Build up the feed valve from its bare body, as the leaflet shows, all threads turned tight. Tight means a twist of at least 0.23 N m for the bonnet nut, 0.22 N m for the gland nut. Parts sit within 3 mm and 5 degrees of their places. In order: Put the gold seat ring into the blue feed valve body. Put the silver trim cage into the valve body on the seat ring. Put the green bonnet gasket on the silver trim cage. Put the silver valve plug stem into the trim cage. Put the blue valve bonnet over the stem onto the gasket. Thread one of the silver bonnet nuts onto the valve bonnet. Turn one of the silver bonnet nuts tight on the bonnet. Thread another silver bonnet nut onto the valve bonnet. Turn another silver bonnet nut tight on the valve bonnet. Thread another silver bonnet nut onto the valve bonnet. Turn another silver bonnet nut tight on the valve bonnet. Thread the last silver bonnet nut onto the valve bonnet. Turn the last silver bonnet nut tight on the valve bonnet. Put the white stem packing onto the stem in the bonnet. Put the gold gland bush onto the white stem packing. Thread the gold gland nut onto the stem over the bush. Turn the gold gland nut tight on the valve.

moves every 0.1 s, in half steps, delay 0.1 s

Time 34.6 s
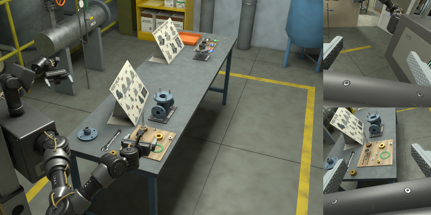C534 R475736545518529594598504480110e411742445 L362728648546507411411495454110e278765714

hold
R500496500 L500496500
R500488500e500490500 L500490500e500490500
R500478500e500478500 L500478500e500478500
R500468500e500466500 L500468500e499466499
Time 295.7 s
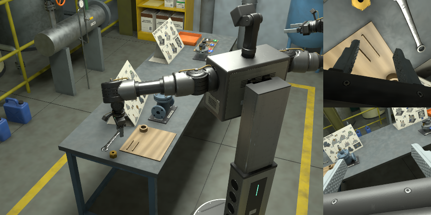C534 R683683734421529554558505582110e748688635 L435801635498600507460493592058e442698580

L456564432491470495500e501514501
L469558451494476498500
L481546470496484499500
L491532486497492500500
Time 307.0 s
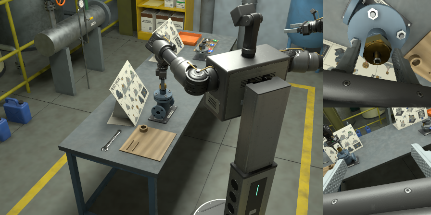C534 R683683734421529554558504582110e748688636 L499778729500600500499500400054e491680673

L501500499500428500500
L500500500500394500500
L499500501500382500500
L499500501500378500500
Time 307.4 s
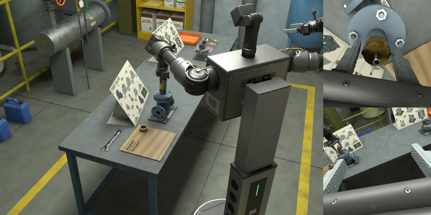C534 R683683734421529554558505582110e748689636 L499778729500600500542500409054e490683673

L500500500500380500500
L501500499500380500500e497516497
L500500500500382500500e497506500
L500500500500380500500e500502500
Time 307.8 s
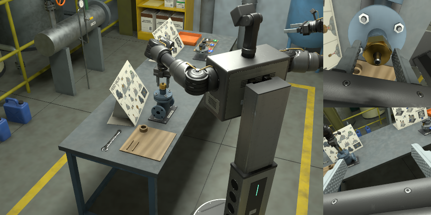C534 R683683734421529554558504582110e748689636 L499778729500600500597500474054e488688673

L500500500500380500500e500498500
L501500499499382501500e500498503
L500500500499380501500e500500503
L500500500501382501500e496502499
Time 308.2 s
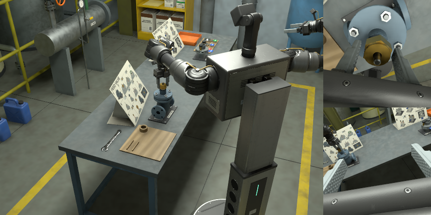C534 R683683734421529554558504582110e748689636 L499778729500600500582500558054e488688673

L500500500501380501500e499498499
L499500499500380500500e503498500
L499500499500380500500e503500500
L500498500500382500500e503500500
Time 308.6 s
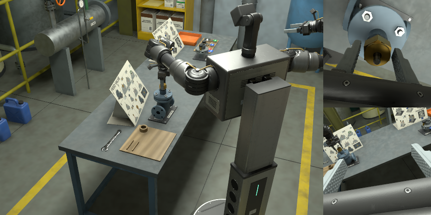C534 R683683734421529554558505582110e748688636 L499778729500600500508500600054e488688673

L500500500500380500500e499498501
L500500500500380500500e499498501
L501500499500380500500e497504500
L501500499500380500500e500500500
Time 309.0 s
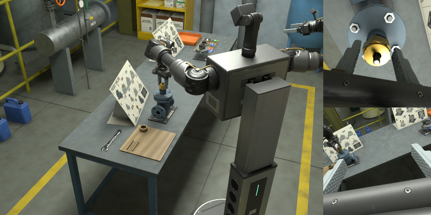C534 R683683734421529554558505582110e748688636 L499778729500600500430500571054e488688673

L499500499500382500500e497500500
L499498501500382500500e501500501
L500500500500378500500e499502501
L500500500500404500500
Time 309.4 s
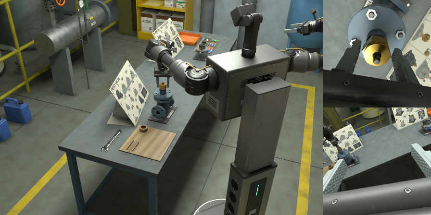C534 R683683734421529554558505582110e748688636 L499778729500600500400500492054e488688673

L500500500500454500500
L500500500500488500500
hold
hold
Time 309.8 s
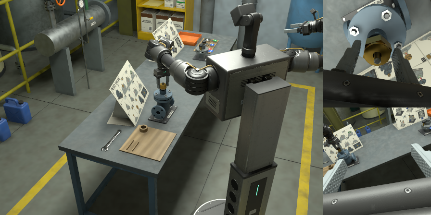C534 R683683734421529554558504582110e748688636 L499778730500600500413500451054e488689673

L499500499500500500460
L499500499500500500460
L500500500500500500460
L500500500500500500460
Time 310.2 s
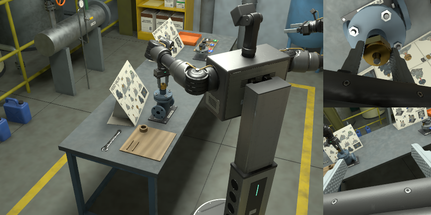C534 R683683734421529554558505582110e748688636 L499778729500600500413500451040e488689673

L500498500500500500490
L500498500500500500490
L500500500500520500490
L499500499500556500500
L499500499500590500500
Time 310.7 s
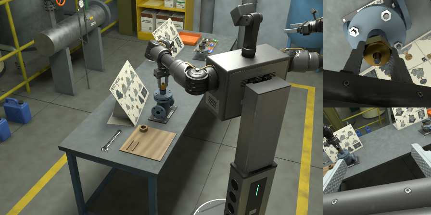C534 R683683734421529554558505582110e748688636 L499778729500600500411500455040e488689673

L500500500500610500500e501472501
L500500500500618500500
L500500500500624500500
L500500500500624500500
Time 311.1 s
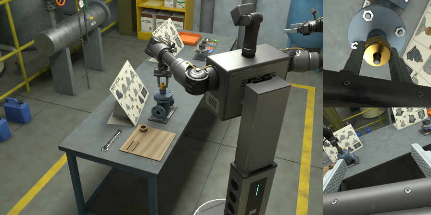C534 R683683734421529554558504582110e748688636 L499778729500600500404500527040e489685673

L500500500500622500500e503486500
L501500499499624499500e504492501
L500500497499622499500e500500500
L500500497499622499500e500500500
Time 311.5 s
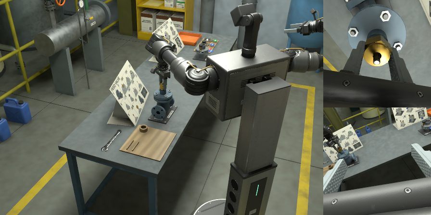C534 R683683734421529554558505582110e748689636 L499778730500600500462500593040e490681673

L500500497499622499500e501506501
L500500497499624499500e501504501
L500500497497624500500e501504501
L500500497499624501500
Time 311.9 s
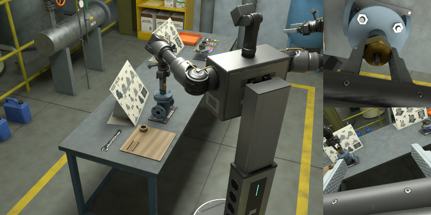C534 R683683734421529554558505582110e748688636 L499778730500600501548500588040e490682673

L500500497499622501500e506494502
L500500497499624501500e501502501
L500500497499622501500e503508503
L500500497499624501500e501504501
